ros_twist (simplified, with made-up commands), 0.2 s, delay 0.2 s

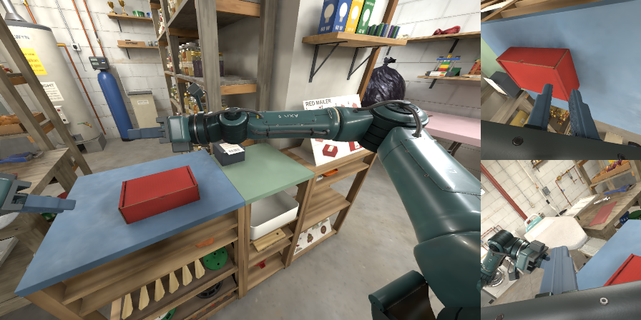R 490 70 278, 30 95 -7, 88 -30 -38, 0. L 466 242 149, 46 -48 -75, 36 87 -33, 22. Base. Camera 114 -30 405, 81 -29 -51, -34 -94 0

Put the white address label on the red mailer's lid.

right_twist: {linear: {x: 0.255, y: -0.351, z: -0.153}, angular: {x: 0.90, y: 1.30, z: -1.43}}
right_gripper: {position: 0.000}
left_twist: {linear: {x: 0.000, y: 0.000, z: 0.000}, angular: {x: 0.00, y: 0.00, z: 0.00}}
left_gripper: {position: 0.022}
cmd_vel: {linear: {x: 0.000, y: 0.000}, angular: {z: 0.00}}
